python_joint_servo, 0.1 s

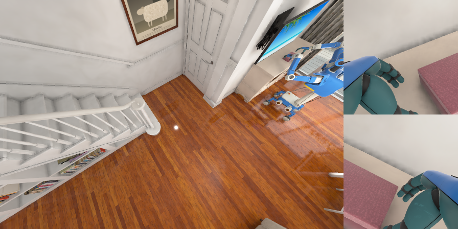R joints 115 82 -98 118 78 -50 80, 589 -156 430, 18 31 -93, 98 -9 16, 62, tips 15 8 124, 21 85 125, 5 86 125. L joints 62 49 -19 103 66 -89 57, 615 122 438, 2 -45 -89, -100 2 -3, 62, tips 15 -8 124, 21 -85 125, 4 -85 126. Torso joints 395. Base. Camera 300 2715 1930, 38 -21 -90, -57 -82 -5
right.servo_j([2.013, 1.434, -1.704, 2.054, 1.364, -0.868, 1.398])
right.gripper.move(0.062)
right.move_thumb(0.015, 0.008, 0.124)
right.move_index(0.021, 0.085, 0.125)
right.move_middle(0.005, 0.086, 0.125)
left.servo_j([1.076, 0.857, -0.333, 1.798, 1.153, -1.548, 0.992])
left.gripper.move(0.062)
left.move_thumb(0.015, -0.008, 0.124)
left.move_index(0.021, -0.085, 0.125)
left.move_middle(0.004, -0.085, 0.126)
torso.move(0.395)
base.move(0.000, 0.000, 0.000)

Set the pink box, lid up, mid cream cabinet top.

right.servo_j([1.913, 1.465, -1.702, 1.948, 1.557, -0.745, 1.239])
right.move_thumb(0.015, 0.009, 0.124)
right.move_middle(0.004, 0.086, 0.125)
left.servo_j([1.034, 0.814, -0.356, 1.795, 1.105, -1.504, 1.055])
